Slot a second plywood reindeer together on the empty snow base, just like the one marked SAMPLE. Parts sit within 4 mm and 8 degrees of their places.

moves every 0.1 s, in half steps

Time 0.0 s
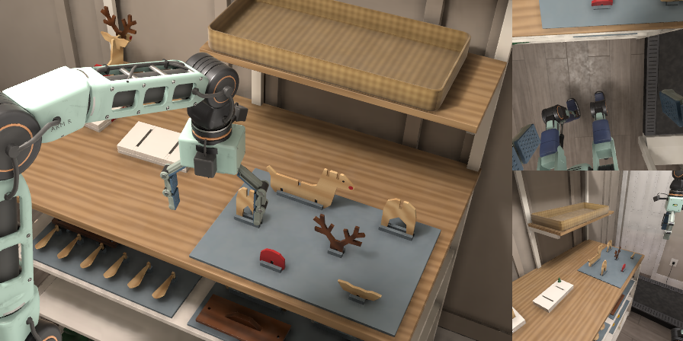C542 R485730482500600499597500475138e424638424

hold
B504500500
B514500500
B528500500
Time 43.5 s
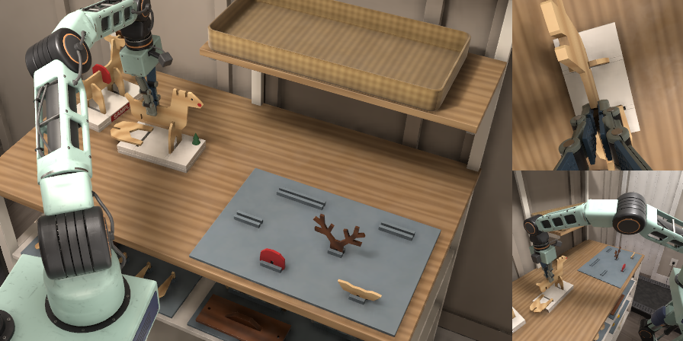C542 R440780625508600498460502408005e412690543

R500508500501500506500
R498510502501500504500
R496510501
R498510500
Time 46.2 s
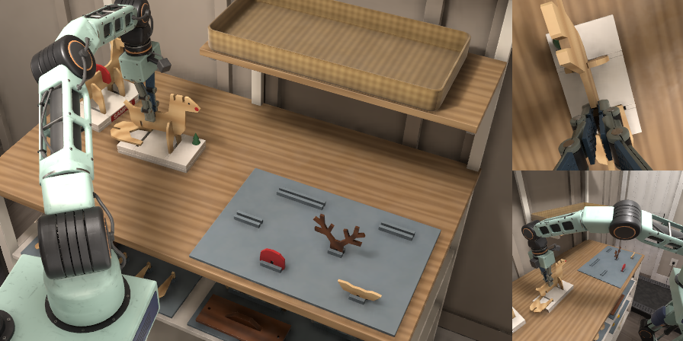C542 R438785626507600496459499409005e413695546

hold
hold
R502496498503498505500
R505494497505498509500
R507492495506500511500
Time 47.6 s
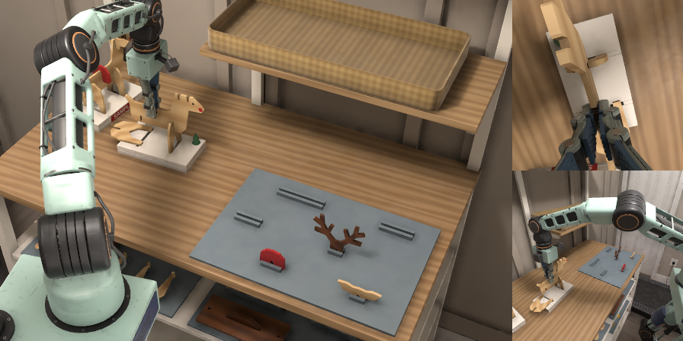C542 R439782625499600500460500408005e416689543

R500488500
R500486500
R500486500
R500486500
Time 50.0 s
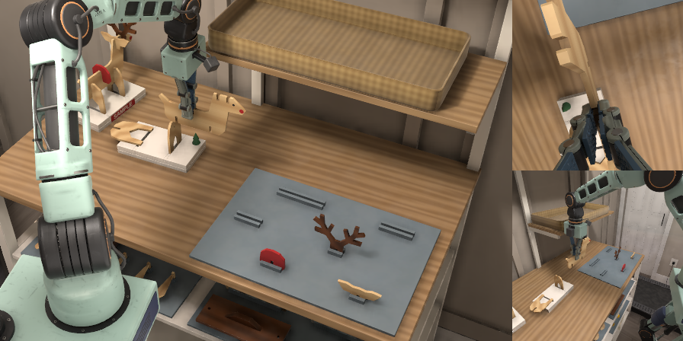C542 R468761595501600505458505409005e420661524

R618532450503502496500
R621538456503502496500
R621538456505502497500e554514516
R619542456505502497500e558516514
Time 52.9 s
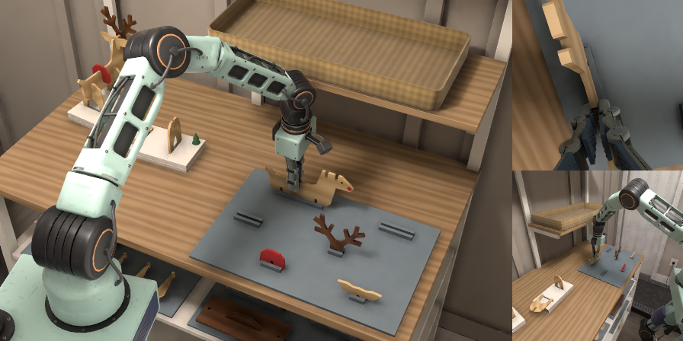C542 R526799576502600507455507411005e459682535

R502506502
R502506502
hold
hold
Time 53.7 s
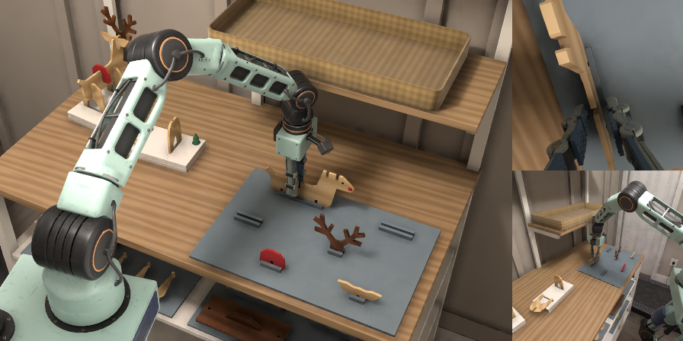C542 R527800576502600505455505411028e459684536

hold
hold
hold
hold
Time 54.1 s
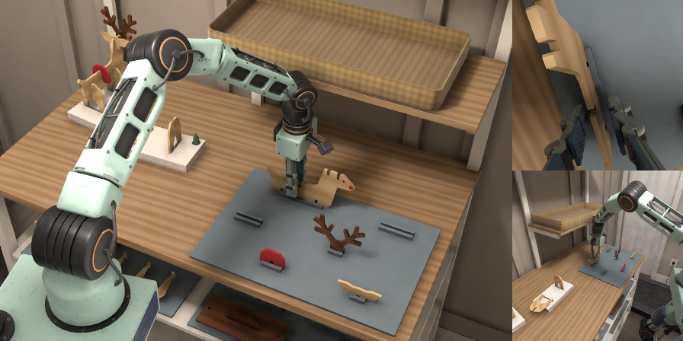C542 R527800576502600505455505411028e459684535

hold
hold
hold
hold
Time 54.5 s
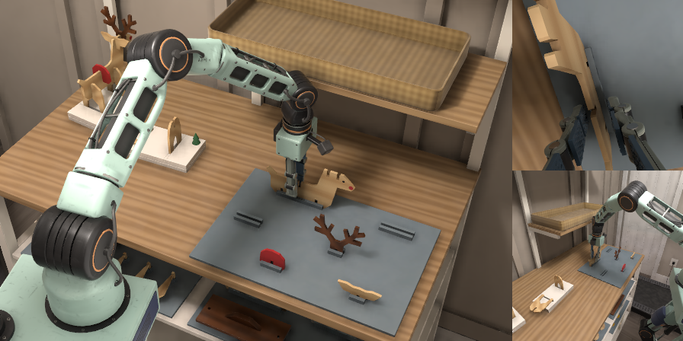C542 R527800576502600505455506411028e459684535

hold
R500498500
R500488500
R498474498
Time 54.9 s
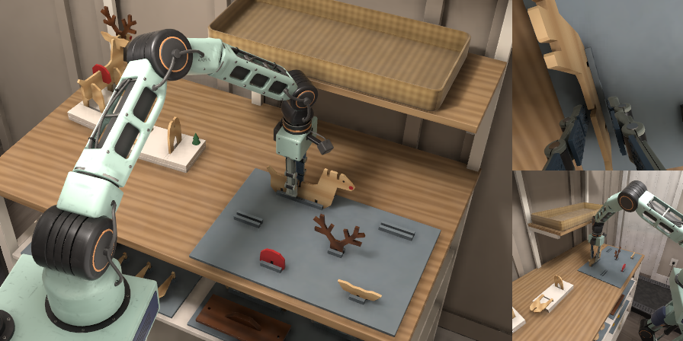C542 R527799576502600505455505411028e459684535

R497460495500498500500
R497454493500494500540
R492454486502482502540
R484458477501470506540
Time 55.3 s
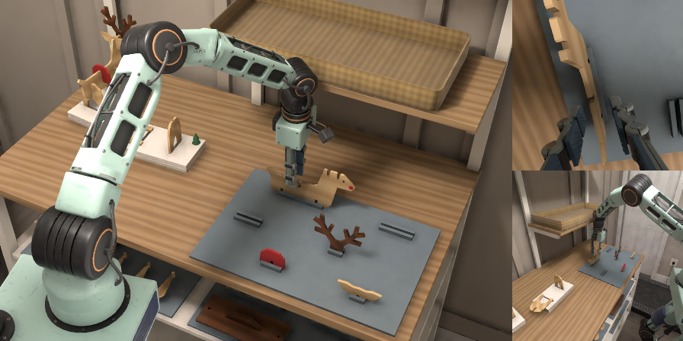C542 R525790575501600506461506408038e458677532

R479464472501464506540
R475470471501458508540
R472480473501458508531
R474488475499460506500
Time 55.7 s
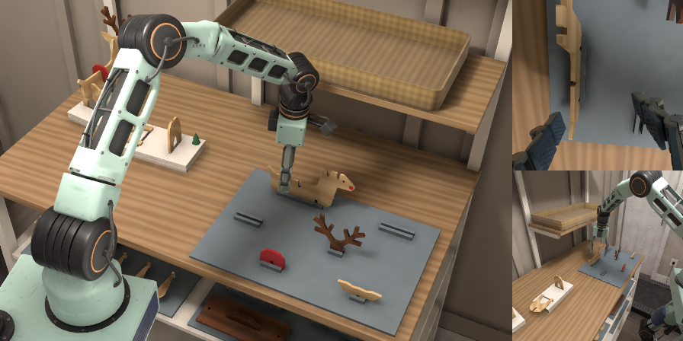C542 R520783568494600506489506401093e458669525

R473494479499460506500
R470498476497460508500e499492492
R468502474497462508500
R466504476497462506500
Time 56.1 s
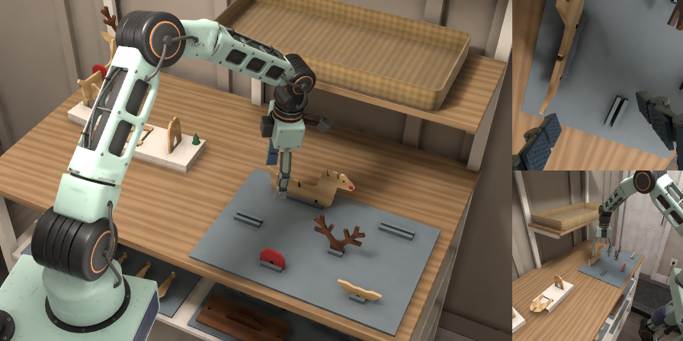C542 R513782563488599502519505402096e458666522

R475502481499474504500
R482500487500484502500
R491500492498492502500
hold
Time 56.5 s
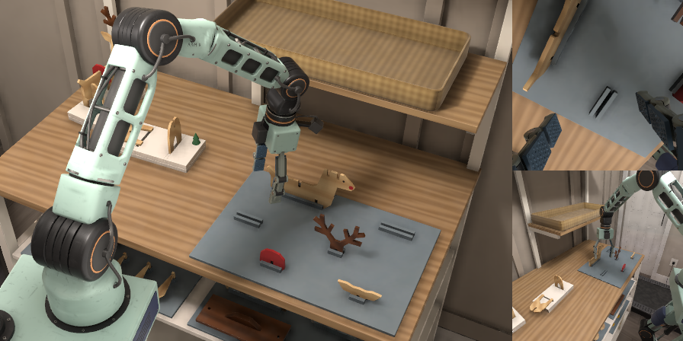C542 R509783560486599500533505406096e457664521

R500500500
hold
hold
B500502500
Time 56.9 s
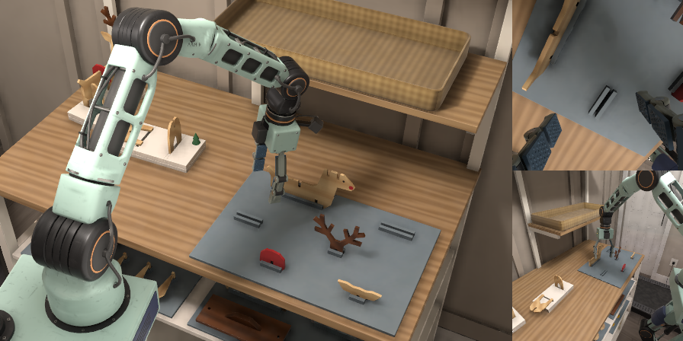C542 R509783560486599499533504406096e457664521

B501505500
B502509500
B503512500
B504516500
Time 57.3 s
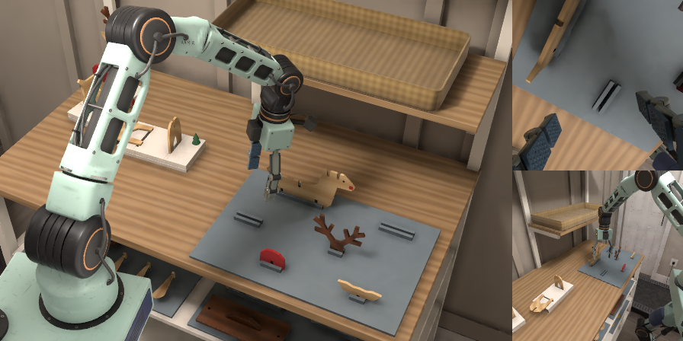C542 R505783562485599499533504406096e454664522

B505519500
B505522500
B506525499
R500500500 B507528499
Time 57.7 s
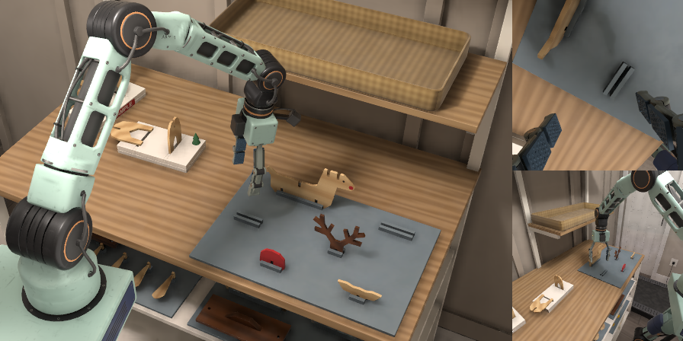C542 R498783566485599500533504406096e446664527

B507530500
B507532500
B508534500
B509535500
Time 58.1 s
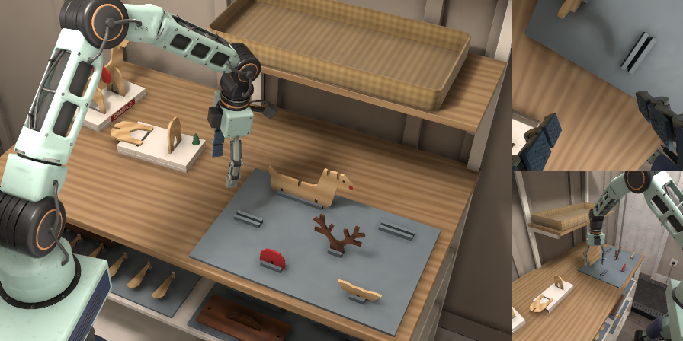C542 R485783573486599499533504406096e433664534

B509537499
B509538499
B509539500
B509539500
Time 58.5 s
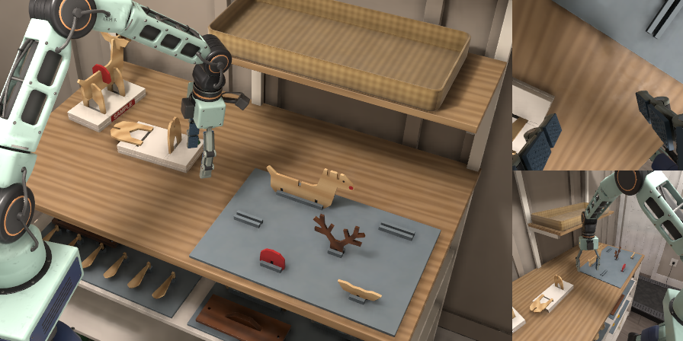C542 R470783581486599499533504406096e418664542

B509539499
B509539499
B509538500
B509536500
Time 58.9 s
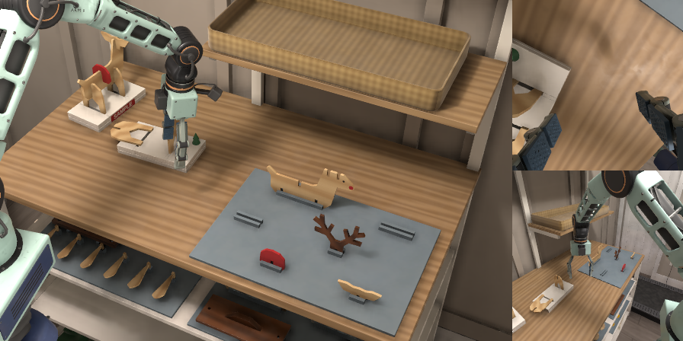C542 R455783589486599499533504406096e403664550

B509535500
B508533500
B507531500
B507528499
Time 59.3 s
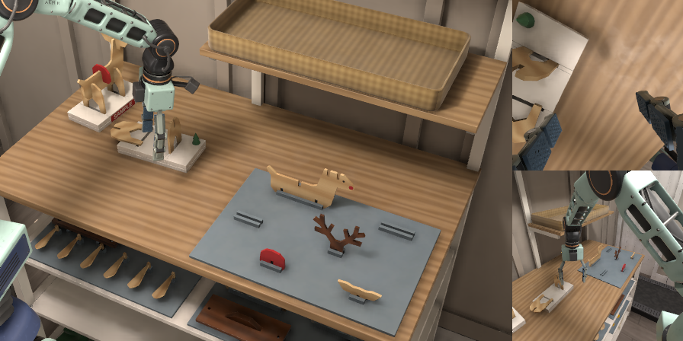C542 R440783596486599499533504406096e390664557

B506526499
B506523500
B505521500
B504518500
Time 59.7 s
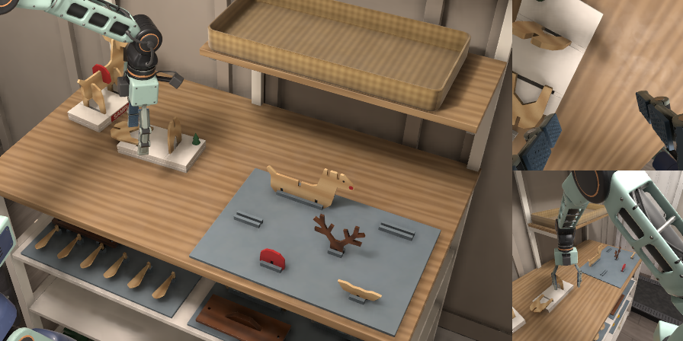C542 R432783601486599499532504405096e380664562

B503514500
B503510500
B502507500
hold
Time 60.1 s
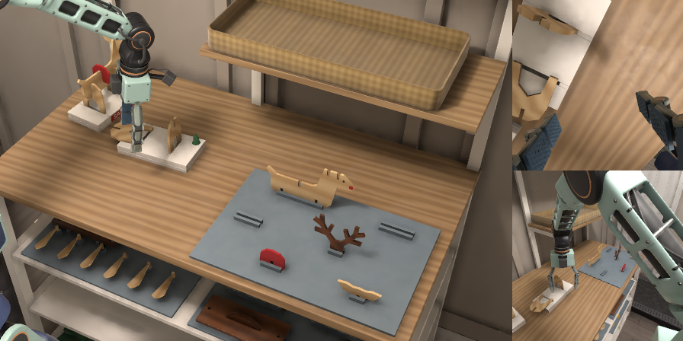C542 R428783603486599499532504406096e376664564

hold
hold
hold
hold
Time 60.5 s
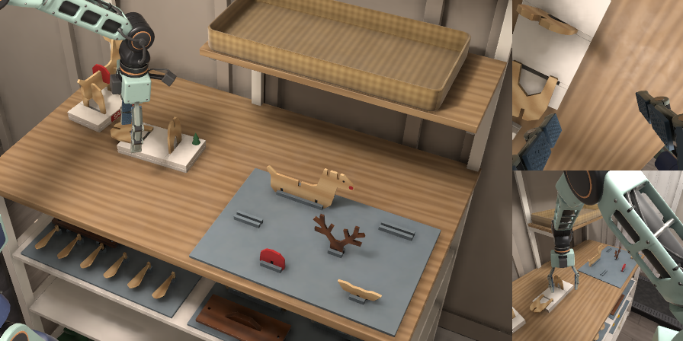C542 R428783603486599500532504406096e376664564

R497500506500494500500
R496500513500486502500
R490498521497474504500
R487496526495462505500
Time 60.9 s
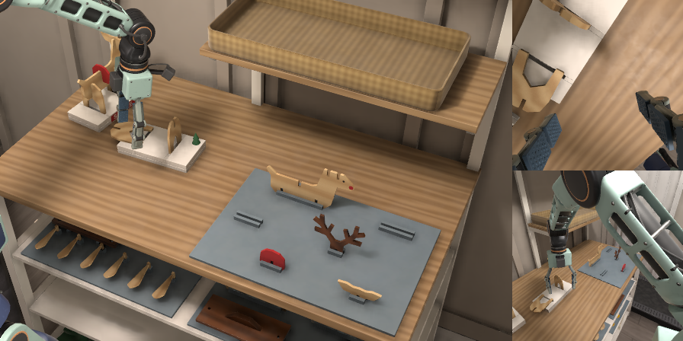C542 R427782606484599496546504411096e376666565

R485494530495452507500
R485492530495448507500
R485492528495446505500
R485494526493446505500
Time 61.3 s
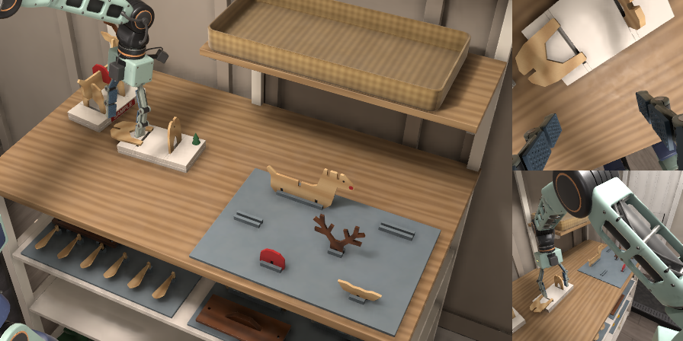C542 R424781612483598487573504432096e378671569

R486494524491446505500
R486496524491444505500
R488496522491446503500
R488496522492446501500
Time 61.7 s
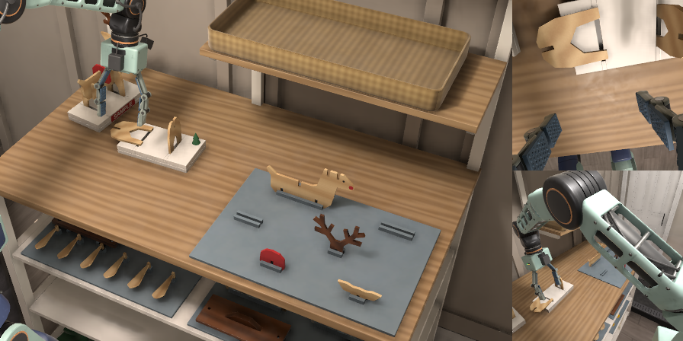C542 R421780617488596474594503467096e377676574

R490498523492446501500
R490498523492444501500
R492500523492446499500
R490502523490448496500
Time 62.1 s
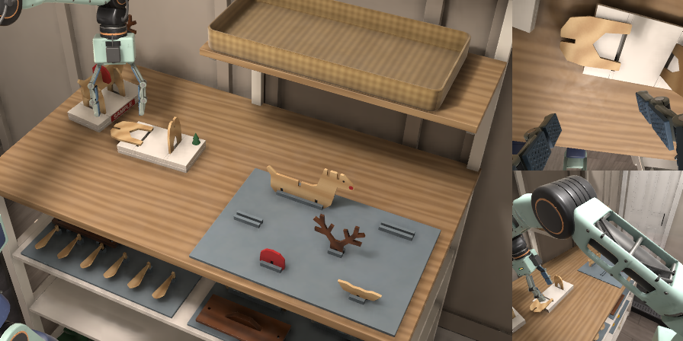C542 R419779623502594465599502512096e374680578

R490504523490450496500
R492506521492450497500
R495508519494454497500
R495508519495456495500
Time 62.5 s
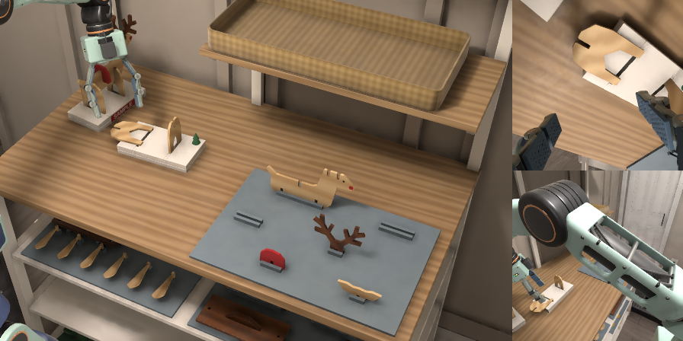C542 R417781627517591463588502547096e368682581

R495510519495458495500
R495510519495458495500
R497512520495458495500e469496505
R499514518497460493500
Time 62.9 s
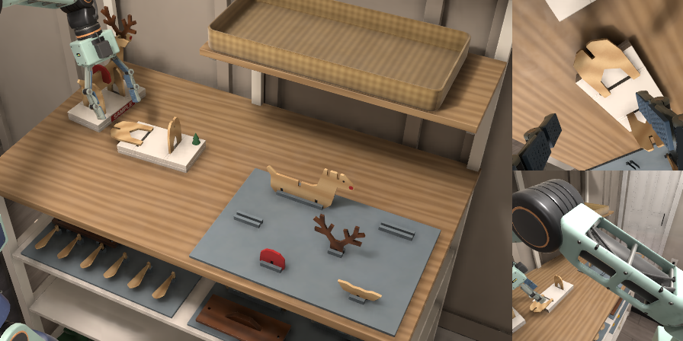C542 R416783631532589467569502572096e363681582

R499518516497460493500
R501520516497462493500
R502524514497464495500
R502524511499464496500
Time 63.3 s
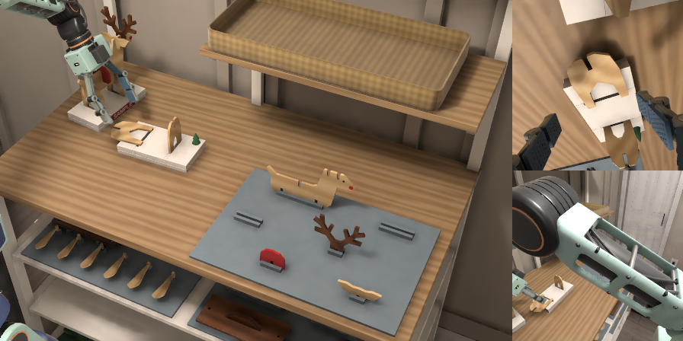C542 R417787634543587474549502587096e358680582

R505520507501474496500
R506514503501484496500
R504508501500492498500
R500502500
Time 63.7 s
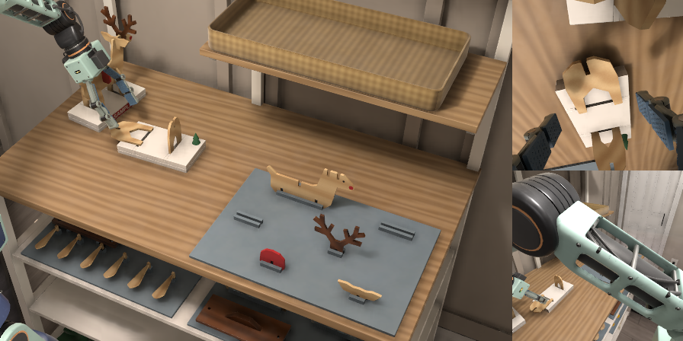C542 R418790635548586481536501593096e356679582

hold
hold
R503510496
R507522493498500500500
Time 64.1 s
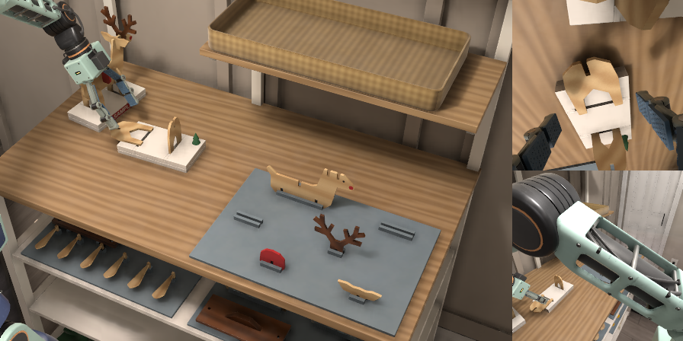C542 R418792635548586481536501593096e356679582

R516538491498500498500
R524548490
R522542490500500498500
R517526493500500498500
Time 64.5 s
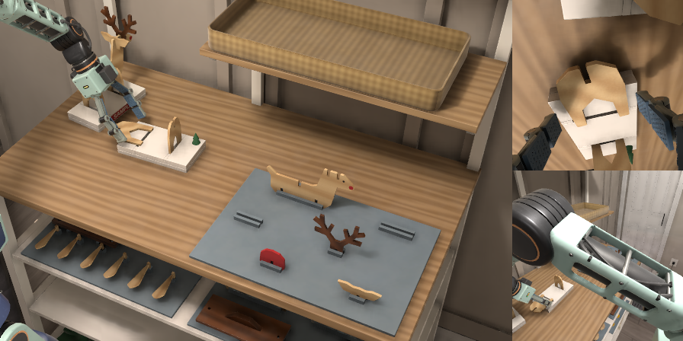C542 R422801633549585480536501593096e358685585

R507512497
hold
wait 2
R500502500
R500504500500500500460
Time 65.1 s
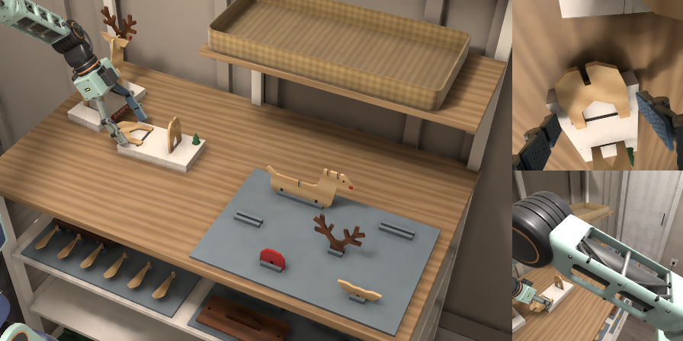C542 R423802632549585480536500593096e358686585

R500502500500500500460
R500500500500500500460
R500500500500500500460
R500502502500500500490
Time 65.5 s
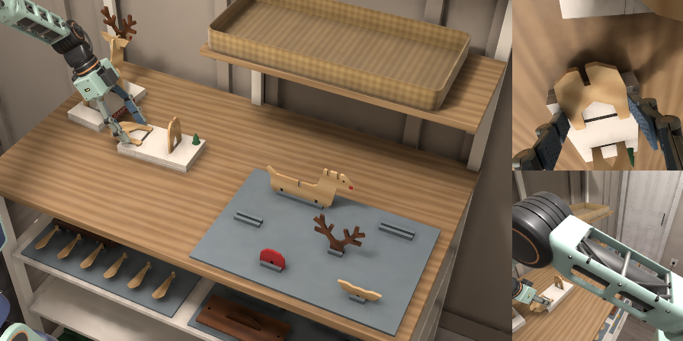C542 R423802632549585480536501593075e358686585

R500502500500500500490
R500502500500500500490
R500496500
R500488500
R500480500
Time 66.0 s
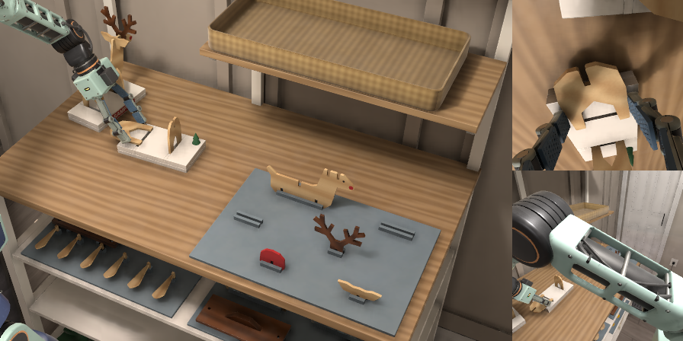C542 R423801632549585480536501593075e358685585

R500476500
R502480500
R502488500
R500494500
